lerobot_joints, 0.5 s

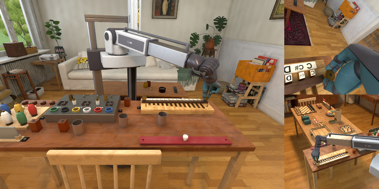R joints -25 83 232 37 -84 -94, 649 392 69, -1 -1 -100, -42 91 0, 18, tips 15 29 121, 24 61 123, 6 64 123, -9 31 75, -17 31 66. Torso joints 706. Base. Camera 1192 -207 426, -84 31 -44, 34 94 2
{"j1.pos": -24.8, "j2.pos": 83.0, "j3.pos": 232.4, "j4.pos": 36.7, "j5.pos": -84.0, "j6.pos": -94.3, "grip.pos": 20, "thumb_x.pos": 15.4, "thumb_y.pos": 29.1, "thumb_z.pos": 121.2, "index_x.pos": 24.0, "index_y.pos": 61.0, "index_z.pos": 122.5, "middle_x.pos": 6.3, "middle_y.pos": 63.6, "middle_z.pos": 123.3, "ring_x.pos": -8.6, "ring_y.pos": 30.5, "ring_z.pos": 74.7, "little_x.pos": -17.2, "little_y.pos": 31.1, "little_z.pos": 65.6, "t1.pos": 705.7, "forward.pos": 0.0, "left.pos": 0.0, "turn_left.pos": 0.0}

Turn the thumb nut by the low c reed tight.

{"j1.pos": -29.2, "j2.pos": 81.7, "j3.pos": 128.4, "j4.pos": 18.0, "j5.pos": -47.9, "j6.pos": -31.6, "grip.pos": 3, "thumb_x.pos": 17.3, "thumb_y.pos": 52.0, "thumb_z.pos": 112.3, "index_x.pos": 21.9, "index_y.pos": 49.0, "index_z.pos": 118.6, "middle_x.pos": 5.2, "middle_y.pos": 47.7, "middle_z.pos": 116.4, "ring_x.pos": -8.5, "ring_y.pos": 28.6, "ring_z.pos": 67.5, "little_x.pos": -16.3, "little_y.pos": 30.2, "little_z.pos": 58.8, "t1.pos": 705.7, "forward.pos": 0.0, "left.pos": 0.0, "turn_left.pos": 0.0}
